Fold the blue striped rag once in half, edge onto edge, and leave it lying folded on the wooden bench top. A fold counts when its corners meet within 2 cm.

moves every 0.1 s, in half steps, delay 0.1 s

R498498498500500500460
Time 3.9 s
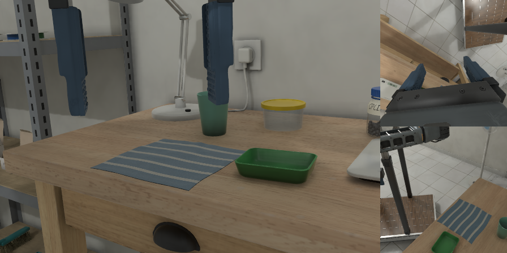C513 R492513326500600500401500483094e432457393

R497504514500498500460
R495516540500492500460
R495532574500486500500
R493542602500484500500
R490544618500482500460
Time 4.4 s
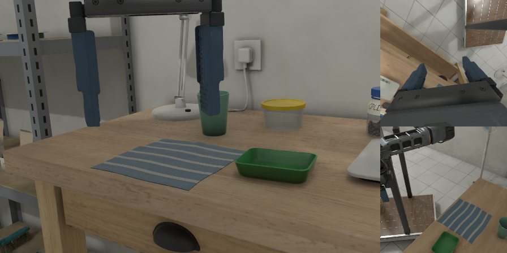C513 R491520340500600500403500475080e427460404

R489542622500480500460
R491538622500478500500
R491534622502480500500
R491530624502480500500
R489528624500480500500
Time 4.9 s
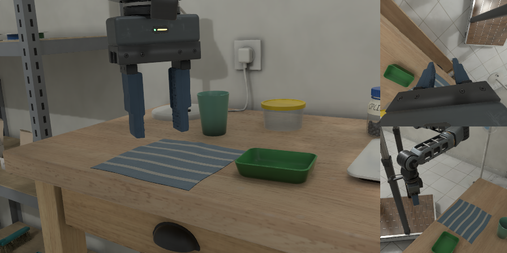C513 R489530373500600500410500457040e414466422

R489530628500480500500
R491528626502480500500
R491524624502480498500
R491522626500480498500
R489522628500480500500
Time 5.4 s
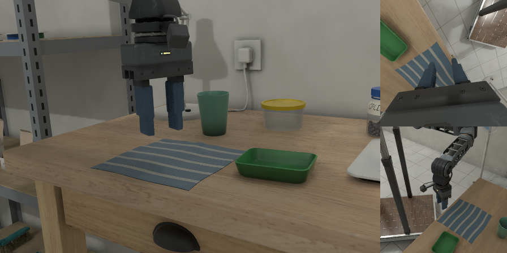C513 R487539411500600500420500440040e401470433

R491522626500480500500
R491522628502480500500
R491522628502480500500
R489522626502480500500
R489522626502480500500
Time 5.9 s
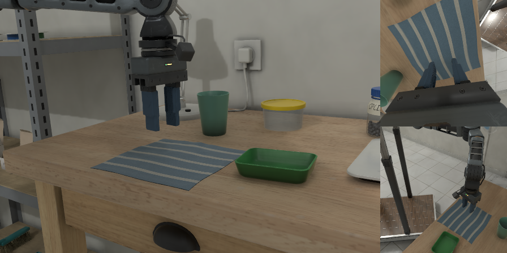C513 R485545441499600500431499427040e396475437

R492520620502482498500
R493518606500484498500
R494514582500486500500
R496510558502490500500
R498504532502494500500
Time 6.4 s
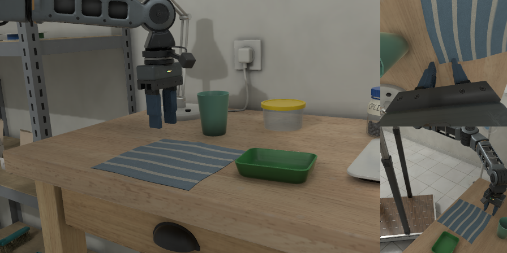C513 R483551468500600500443499418040e400480433

R499498512
hold
R500496496
hold
hold
hold
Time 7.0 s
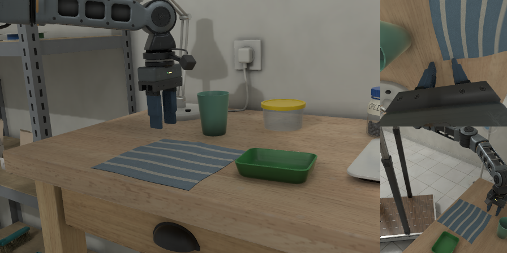C513 R483551469500600500443500418040e401481433

R500492496
R500490496
hold
R498496496
hold
hold
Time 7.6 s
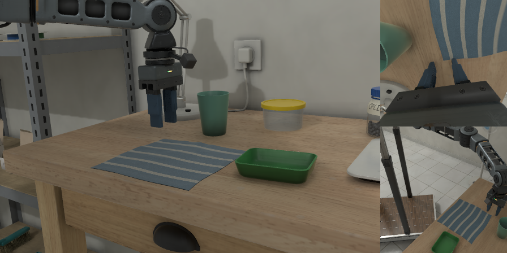C513 R483550468500600500443500418040e401480433

R503506492500498500500
R509522485500494500500
R511530483500490500500
R509530485500490500500
R503522490502492500500
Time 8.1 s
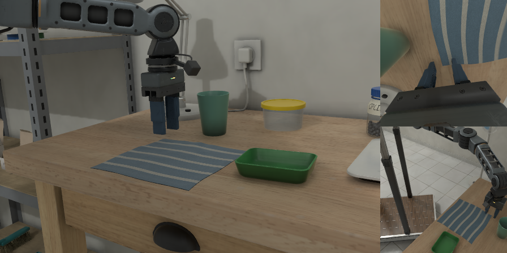C513 R485556466499600499448499415040e404484431

R500514496
R498506498
hold
hold
hold
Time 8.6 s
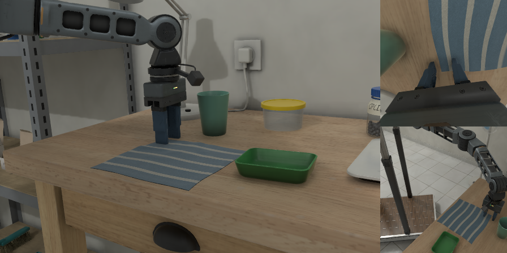C513 R486559465499600500449500414040e404485430

R500500498
R500502498500500498460
R496502494
R495502490
R493502487
R491502485
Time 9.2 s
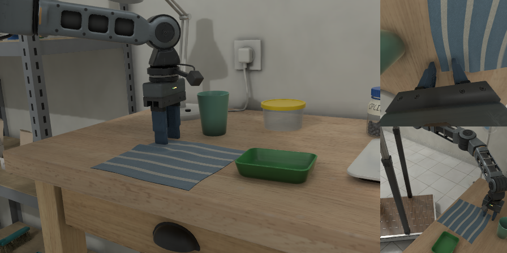C513 R485559464500600500449500414034e402485432

R491502487
R493502487
R495502492
hold
hold
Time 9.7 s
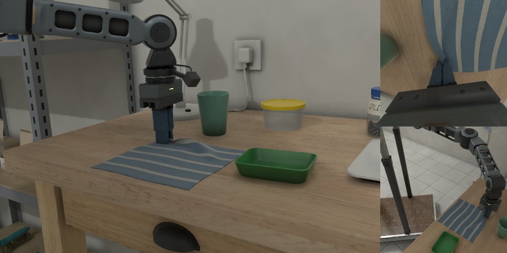C513 R484559462500600500449500414007e399484434

R495478492506502496500
R491454485513502493500
R480430475519502487500
R469424460521502485500
R456430445523504486500
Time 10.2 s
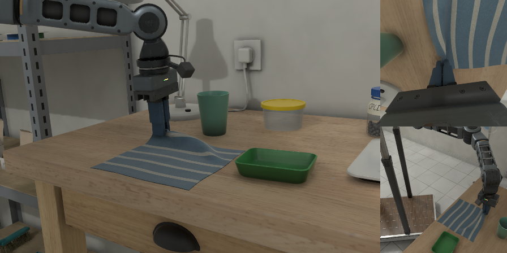C513 R481549458507599511449513415007e386474442

R452446435523504486500
R447464426523504484500
R443480424523502486500
R443502424523502486500
R447522426525504486500
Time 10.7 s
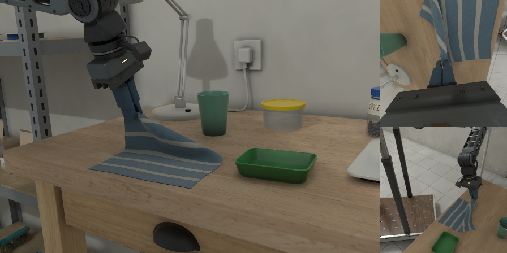C513 R467540441521592532450538422007e370462447

R458540443523504486500
R471550458519502487500
R484546477513500491500
R493534487508500495500
R498516496506500498500
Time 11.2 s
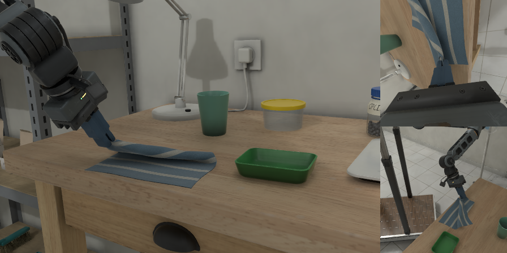C513 R459551430532583546454556431002e370469448

hold
hold
hold
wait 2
R498498500
hold
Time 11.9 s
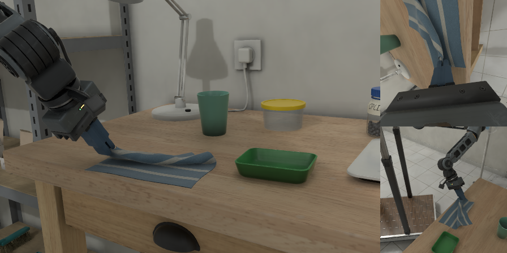C513 R459552430532582548454557432002e371470448

R500498500
hold
hold
hold
R491496489500496500500
R483496481500490500500
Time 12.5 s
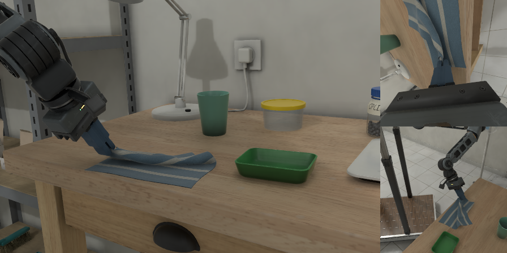C513 R459553430532582548454557432002e371470448

R480498475500486500500
R480498477500486500500
R487496485
hold
R500498498500498500500
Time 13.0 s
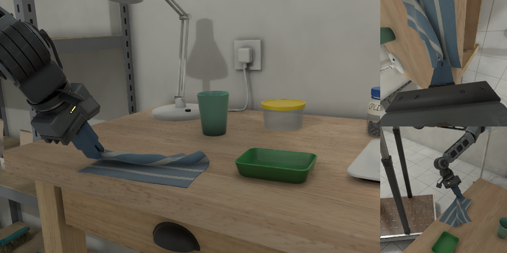C513 R454552425527582550460557428002e372471447

R500498498
hold
hold
R492500493502498500500
R487506487502494500500
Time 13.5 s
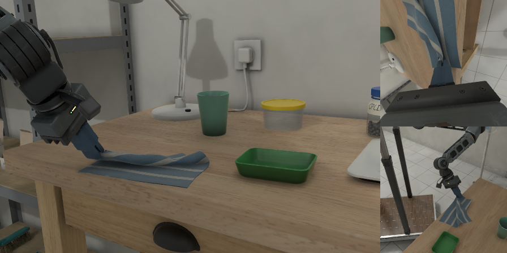C513 R454553425527582551461557428002e373472447

R485510485500492500500
R485508485500492500518
R491504491
hold
hold
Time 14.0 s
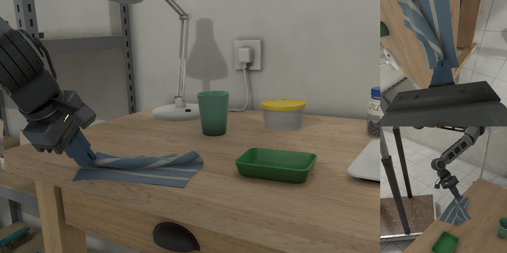C513 R451555422524582552465557426004e374474447

R498496498
hold
R500492498498498500500
R504478494492488499500
R514462495484476499520
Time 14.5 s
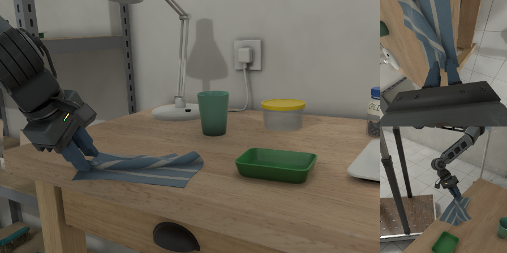C513 R452554422522583551467556424020e374474447

R542458507474462498500
R571460523466450498500
R584474532464446497500
R590486536464444497500
R592496538462444497500
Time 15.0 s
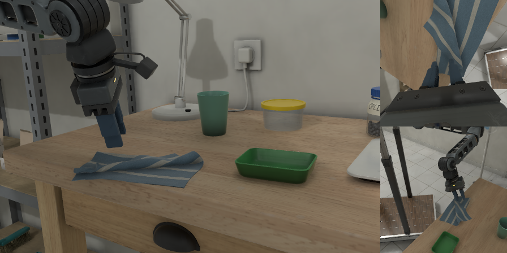C513 R469546428506595531506531405036e383477443

R592502538462446497500
R580508536468452498500
R568514531472456498500
R549520521480466499500
R529520514486478497500
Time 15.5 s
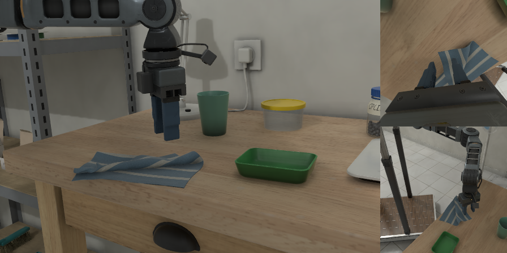C513 R489549437499600503547503412040e400485434

R512514505494488498500
hold
R500496498
hold
hold
hold
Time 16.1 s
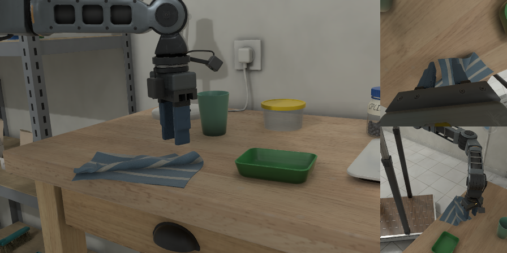C513 R491551437500600500551500414040e401486432

R494504500
R484518499500498500500
R478528498500496500500
R480528499500496500500
R488522499500496500500
R494514498
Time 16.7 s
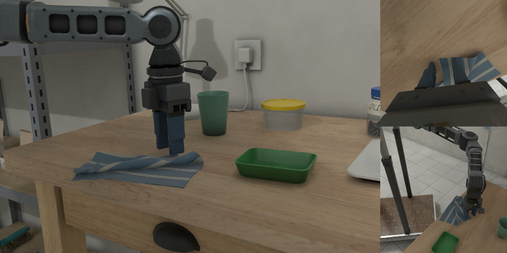C513 R487558438500600500553500415040e397490434

R498506498
R498502498
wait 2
R500502496500500500460
R503502492
R505502486
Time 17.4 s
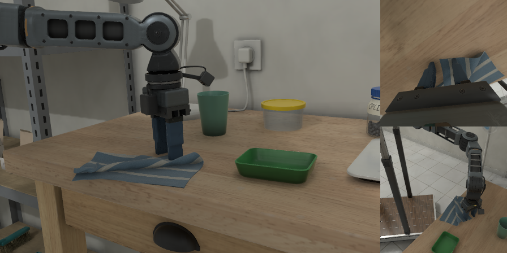C513 R487559437501600499554499416040e397491434

R507502484
R507502484
R505502486502500502500
R503502490
R500502494
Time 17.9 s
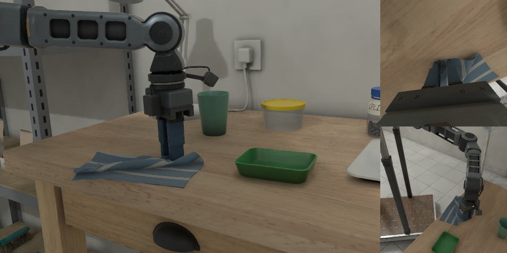C513 R489559434500600500554500416008e399490433

hold
hold
R494486494508512501500
R491468487516524501500
R490450475524534504500
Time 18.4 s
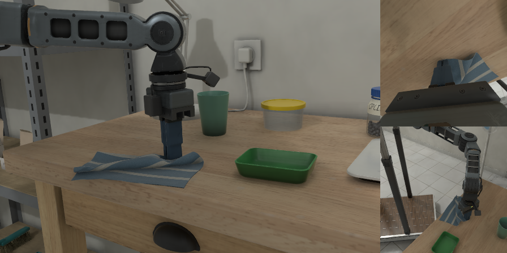C513 R489557434500600504549503413002e399488434

R491444459528540504500
R494448443530546504500
R496460436530546502500
R503472430530544502500
R505484426530544504500
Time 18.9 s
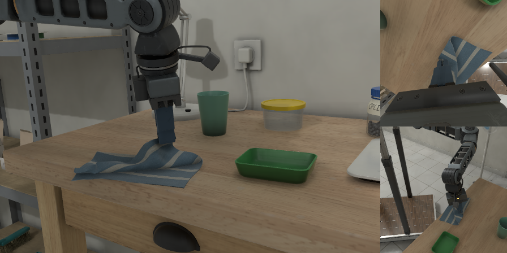C513 R487546421504596528513528405002e401477433

R509496426530544504500
R513508431530544502500
R514520443528540502500
R513528455524534502500
R512526471518526501500
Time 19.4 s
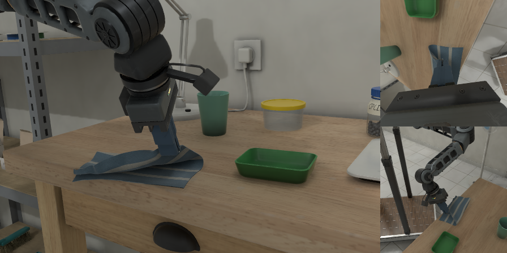C513 R490549404517586549477552417002e411474425

R507520484512518501500
R505510492506510500500
R500502496
hold
hold
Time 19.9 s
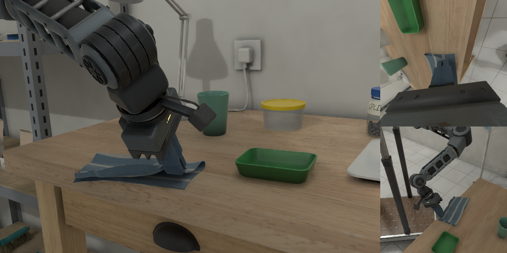C513 R492553401522582553468557425002e413475424

hold
R497506490
R493514481500500500518
R495512486
hold
R498496498
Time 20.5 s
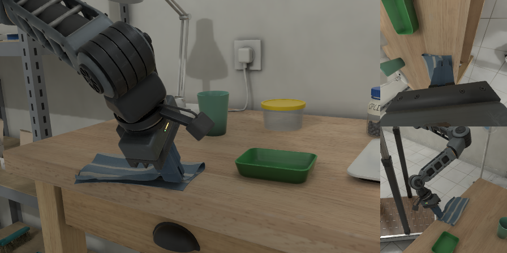C513 R491555399522582553468557425003e413476423

hold
hold
R498494498
R490480495494500502500
R480464499486500505504
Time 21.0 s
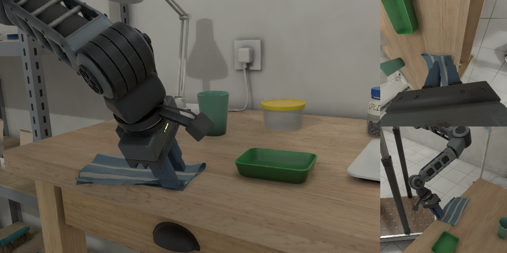C513 R491555399522582552468557424020e412476424

R463454519477500510500
R447458544471500514500
R437468564467500514500
R437480570465500514500
R439490572465500514500
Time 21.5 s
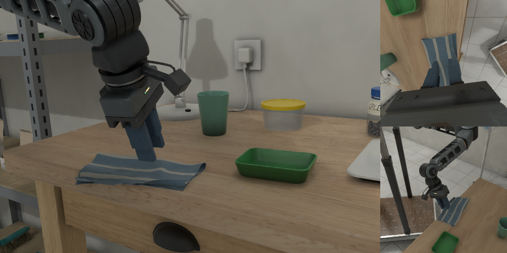C513 R478546411512595528463531412024e394471438

R441498574467500514500
R447506566471500512500
R456512557475500512500
R469518538479500509500
R483518521486500505500
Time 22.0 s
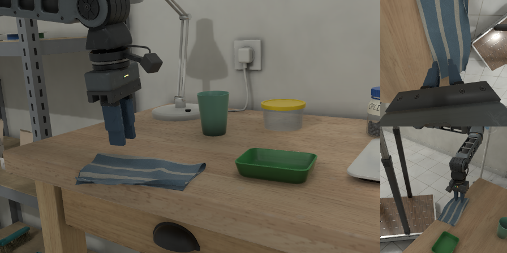C513 R466548426502600505461505408024e378476446

R491512509494500504500
hold
hold
hold
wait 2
R500496496
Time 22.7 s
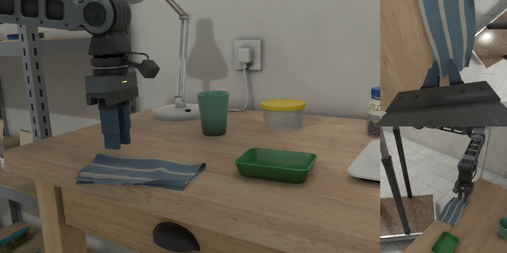C513 R464550428500600500461500408024e377478446

hold
hold
hold
R504506496
R515520491
R519528489
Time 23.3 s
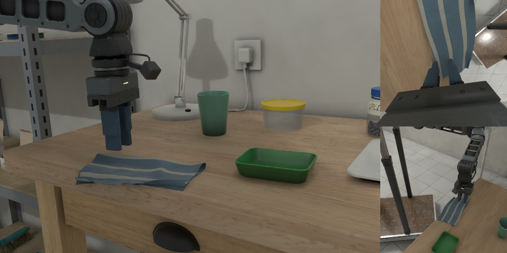C513 R467553427500600500461500408024e379479445

R515528491
R508522495
R502516496
R500508498
hold
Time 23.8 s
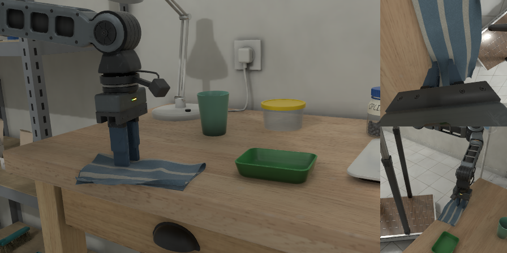C513 R468558427500600500461500408024e381483444

hold
hold
hold
R498498498
hold
hold
hold
R500498498
hold
R500500498
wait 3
R502498506
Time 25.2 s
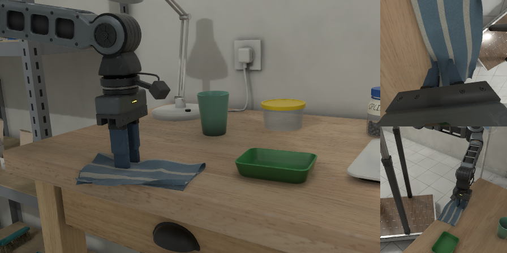C513 R468559426500600500461500408024e381483444

R505498514
R510500523
R512500527
R512498529
R510498529
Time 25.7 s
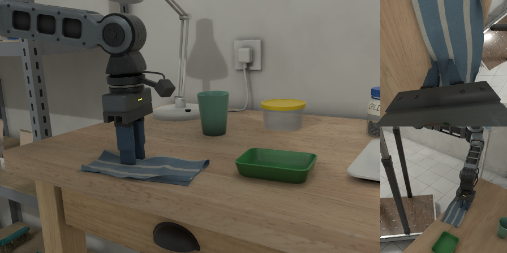C513 R471559433500600500461500408024e383483443

R510500525
R509500519
R503500510
hold
hold
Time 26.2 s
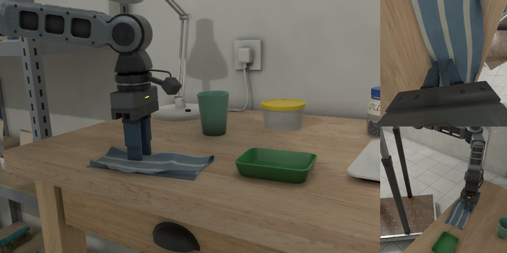C513 R473559437500600500461500408024e384483442

hold
R507480490500500500504
R518460477
R539450453
R555456430
R564468418
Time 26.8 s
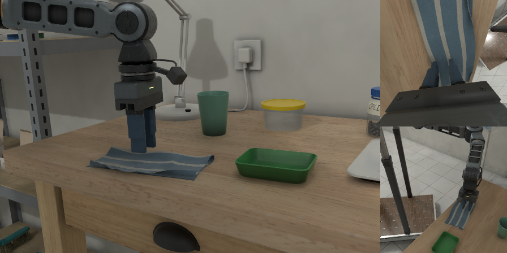C513 R480551428500600500461500408028e392479439

R566480418
R561490426
R553496434
R540502449
R524506468
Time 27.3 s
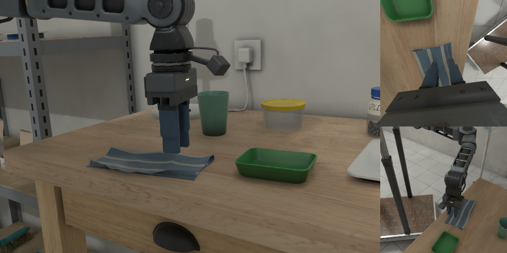C513 R494549411500600500461500408028e407479428

R511506485
hold
hold
R498496498
hold
hold
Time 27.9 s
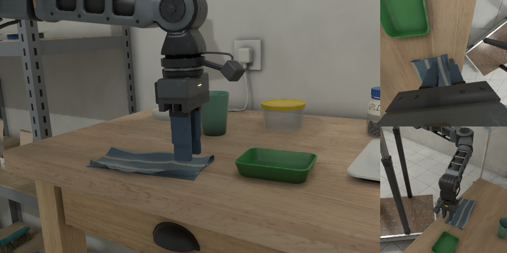C513 R497550408500600500461500408028e409479426

hold
R496496500
hold
hold
hold
R498514498
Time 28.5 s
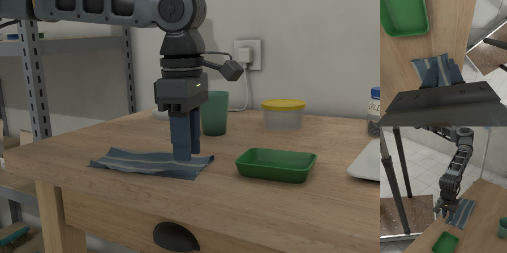C513 R496550409500600500461500408028e409479427

R496530498
R496534498
R498524498
hold
R498500498
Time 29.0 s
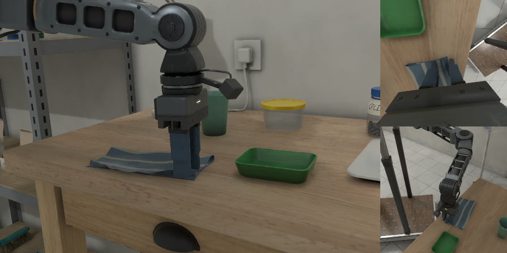C513 R496558409500600500461500408028e409483426

hold
R500496498500500500472
hold
R498496498
hold
hold
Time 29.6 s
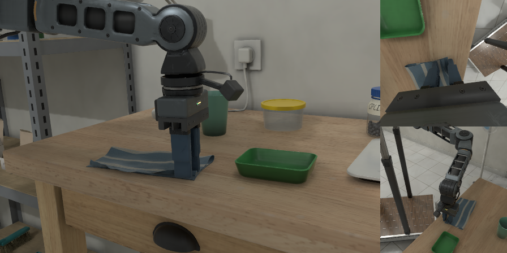C513 R496557409500600500461500408015e409483426

hold
hold
hold
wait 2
R498486498
R498474496
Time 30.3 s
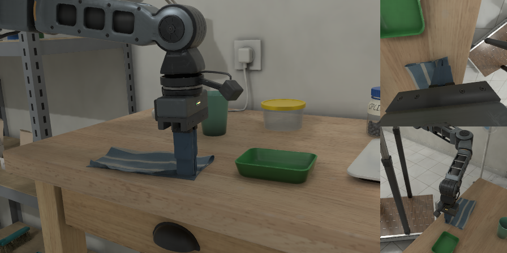C513 R496557409500600500461500408002e409483426

R497460492
R495458488
R491474481
R490498475
R491518479
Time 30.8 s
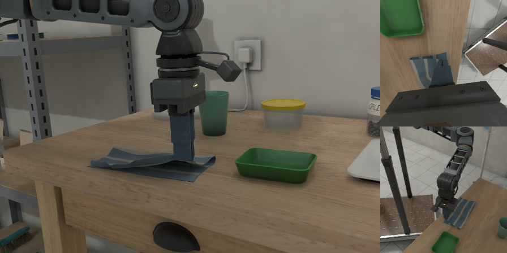C513 R494551404500600500461500408002e408479427

R495528488
R496526494
R498516496
R498506498
hold
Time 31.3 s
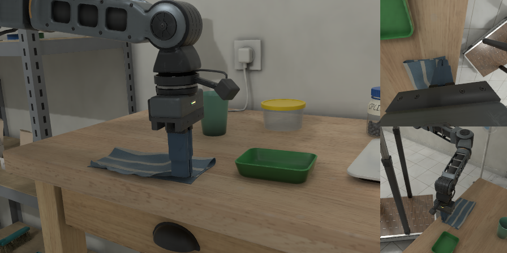C513 R494557404500600500461500408002e408482427

hold
hold
R498496498500500500518
hold
hold
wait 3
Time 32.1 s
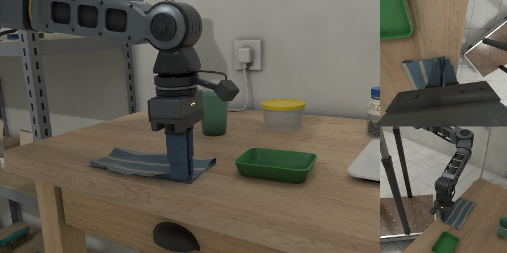C513 R494557404500600500461500408020e408483427

hold
hold
R498484498
R498464496
R495442490500500500540
R491430481500500500540
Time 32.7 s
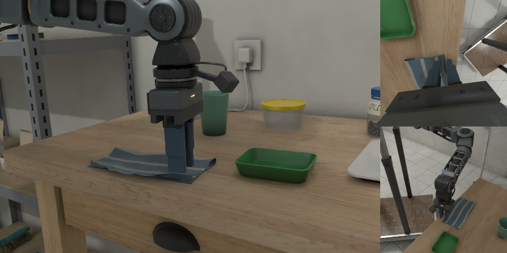C513 R494551403500600500461500408020e408479428

R488426473502500500540
R486428465500500500540
R485438461500500500540
R484452465500500500540
R488468471500500500540
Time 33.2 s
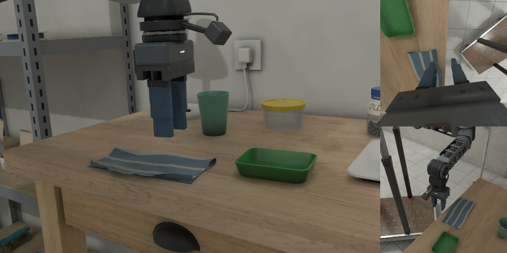C513 R490534395500600500461500408047e407470429

R493484487500500500540
R496494496500500500538
hold
hold
hold
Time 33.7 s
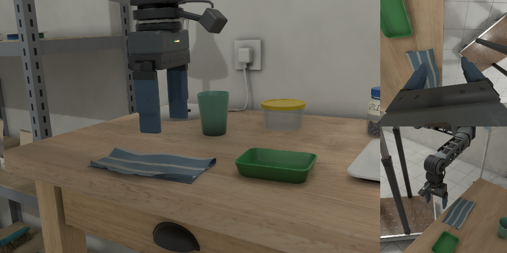C513 R489533393500600500461500408092e406469429

hold
hold
hold
hold
hold
